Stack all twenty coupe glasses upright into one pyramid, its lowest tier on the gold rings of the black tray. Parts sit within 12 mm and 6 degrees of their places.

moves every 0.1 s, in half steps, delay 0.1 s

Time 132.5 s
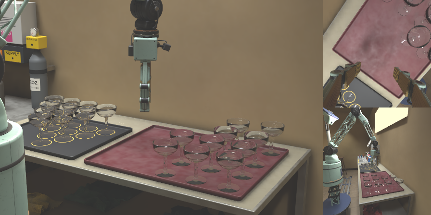C515 R490620710499600501499501400106e446436664

R573508416496492498500
R572510415496492498500
R573512416497494497500
R570518419497494497500
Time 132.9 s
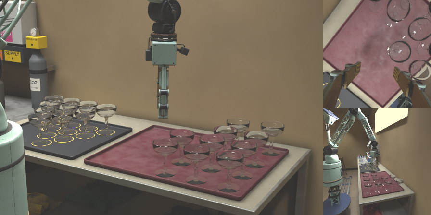C515 R505621693499600501505501400106e456436654

R565522426497494497500
R550528444
R531526465
R514518485
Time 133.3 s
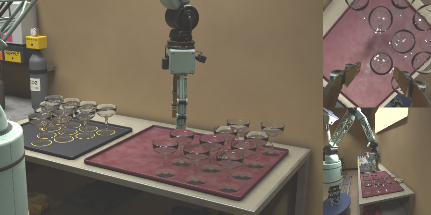C515 R518625678499600502509502400106e466440646

hold
hold
hold
R502514499
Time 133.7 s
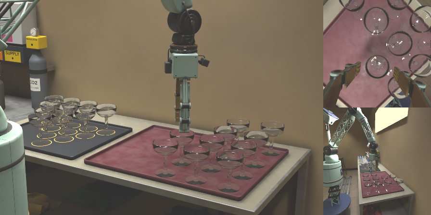C515 R520627677500600501509501400106e468441646

R502530499
R503544500
R501544502
R500534500500498500500
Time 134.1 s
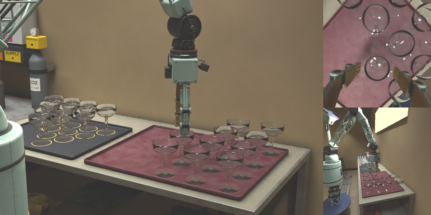C515 R520632676500600500509500400106e471444648

R500524500
R500510500
hold
hold
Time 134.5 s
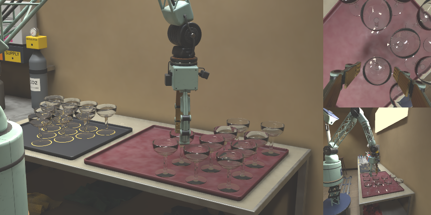C515 R520638677500600500509500400106e474448650

R500500500500500500468
hold
hold
hold
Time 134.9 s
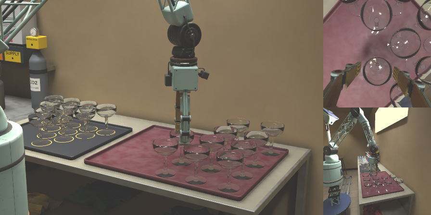C515 R520638677500600500509500400099e474448650

hold
hold
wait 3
R500494500
R500484500
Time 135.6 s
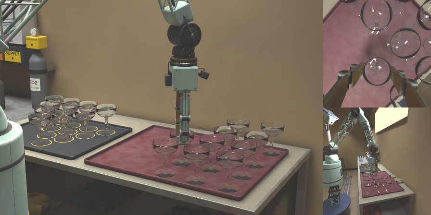C515 R520638677500600500509500400083e474448650

R500470500
R497460503
R483450514
R465444530
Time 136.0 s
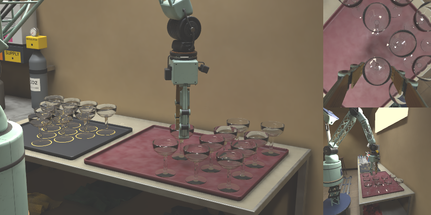C515 R520632677500600500509500400083e471444648

R442446550
R426452564
R417460572
R413464574500500503500
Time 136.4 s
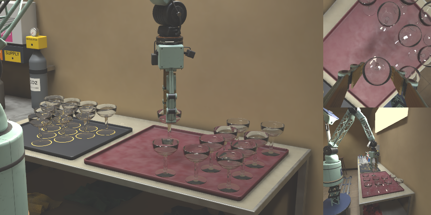C515 R507621687501600500509500400083e458436651

R415468576
R413470574
R413472574
R412472573
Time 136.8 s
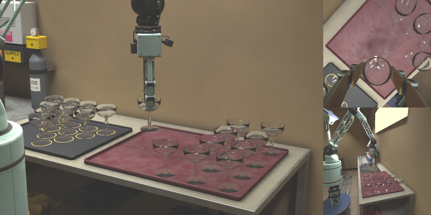C515 R489614702501600499509499400083e444431658

R413476574
R412476576
R413478577
R413480577
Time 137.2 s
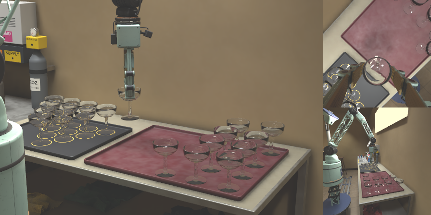C515 R471609718501600499509499400083e430428664

R412480576
R410480577
R412480578
R412482578
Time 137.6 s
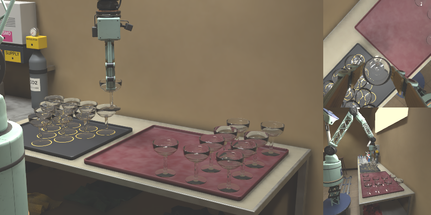C515 R453605733501600499509499400083e418427670

R412484578
R412486578
R410486577
R412488576
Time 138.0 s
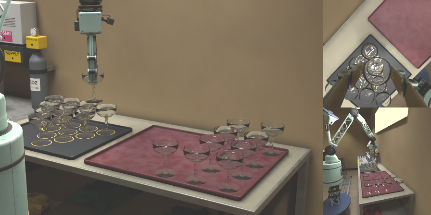C515 R435601749501600499509499400083e407427676

R412490578
R412492578
R410494580
R412498578
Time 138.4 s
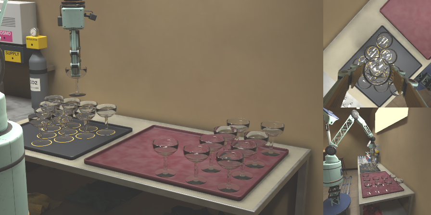C515 R416599764501600499509499400083e397430683

R413506577
R419512572
R441520554
R463524534
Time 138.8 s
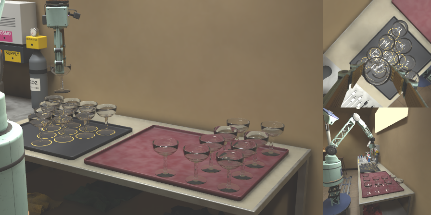C515 R399600779501600498509498400083e388435692

R482518516
hold
hold
hold
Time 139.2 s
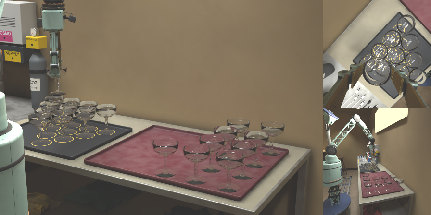C515 R395603782500600500509500400083e386438696

hold
hold
R501514502
R501528502
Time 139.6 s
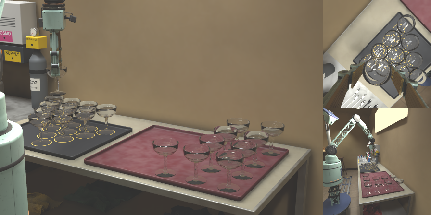C515 R395603782500600500509500400083e386438696

R501536502
R502528499
R500518500502500499500
R500512500502500499523
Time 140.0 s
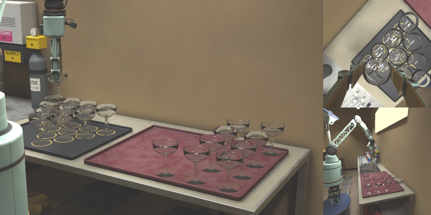C515 R396610782500600500509500400083e387441699

R500506500
hold
hold
hold
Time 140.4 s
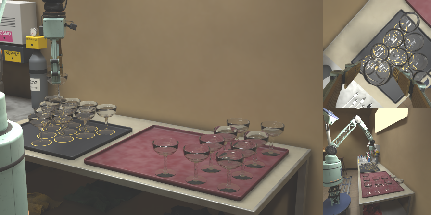C515 R396611782500600500509500400107e387441700

hold
R500476500
R502454499
R511444485
R526458469498498501500
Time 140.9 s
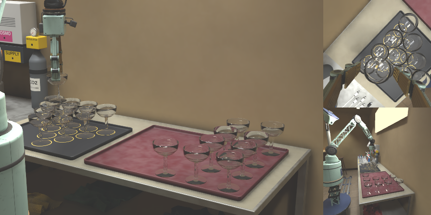C515 R396606782500600501509501400107e386439698

R547474444498496501500
R562484425
R572494415500496500500
R573500413499494498500
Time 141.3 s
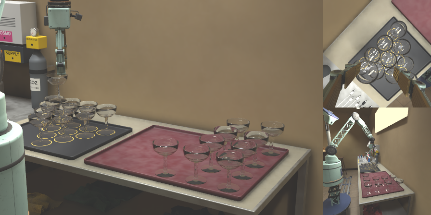C515 R404600772500600501511501401107e391432688

R572506412496494498500
R572506412496494498500
R573508411496494498500
R573510411496494498500
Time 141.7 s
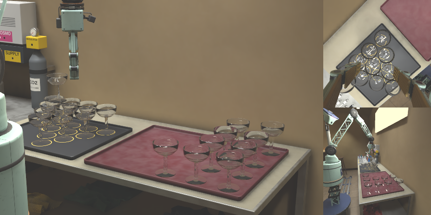C515 R419601754499600501515501401107e399427678

R572512412496494498500
R573514413497494497500
R573514413497494497500
R573514413497494497500
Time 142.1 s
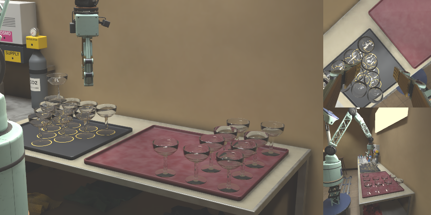C515 R435603736499600501520502402107e408424670

R573516413496494498500
R572516412496494498500
R573518413497492497500
R573520413496492495500
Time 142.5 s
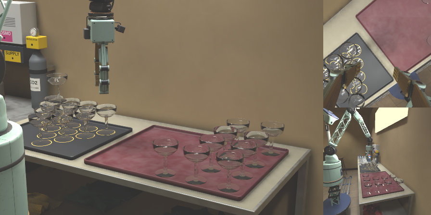C515 R450606718498600502524502403107e417422662

R573518411495494497500
R573520413495494497500
R573520413497494497500
R572522415497494497500
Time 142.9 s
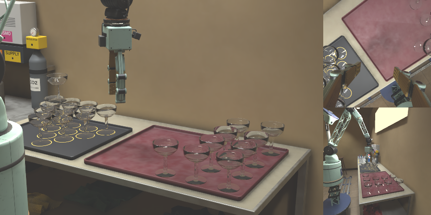C515 R465610700499600501529502404107e428423655

R572522412496494495500
R573524413495494497500
R573524413495494497500
R573526413496494498500
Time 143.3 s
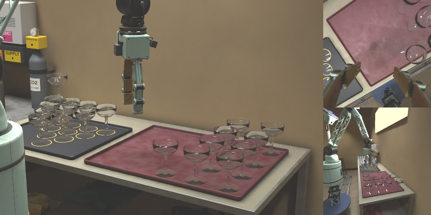C515 R480614683499600502533502406107e440424647

R572528415497494497500
R572530415496494495500
R570532419496496495500
R564534424496496495500
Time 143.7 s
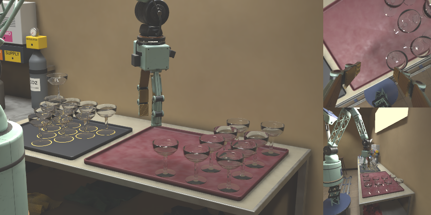C515 R494620665498600502538502407107e452428639

R550534441
R531530463
R515520484
R506508495496500498500
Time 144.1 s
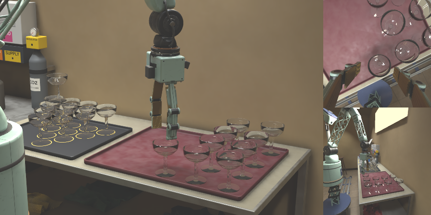C515 R505626653499600502539502408107e463433633

hold
hold
R500516500
R501530502
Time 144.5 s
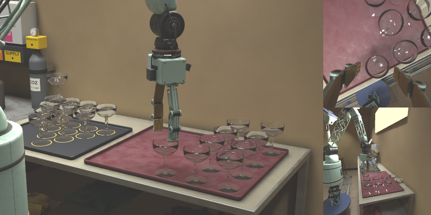C515 R506627652500600500539500408107e464434633

R503544500
R503542500
R500536500
R500524500
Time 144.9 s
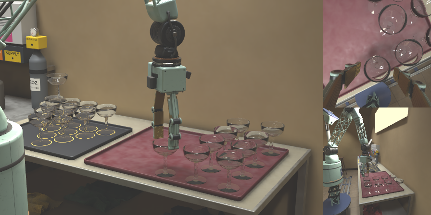C515 R506635652499600500539500408107e470439636

R499512498
hold
hold
R500498500500500500468
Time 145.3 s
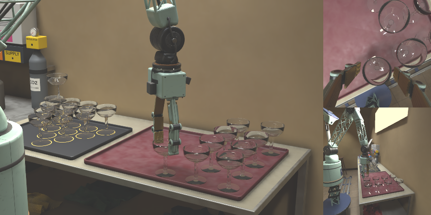C515 R506638652500600500539500408107e472441637

hold
hold
hold
hold
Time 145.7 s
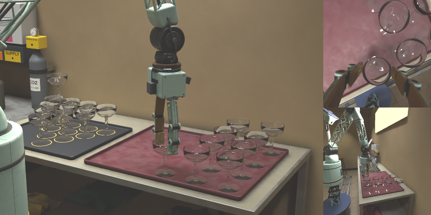C515 R506638652500600500539500408087e472441637

hold
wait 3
R500494500
R500486500
R500470500
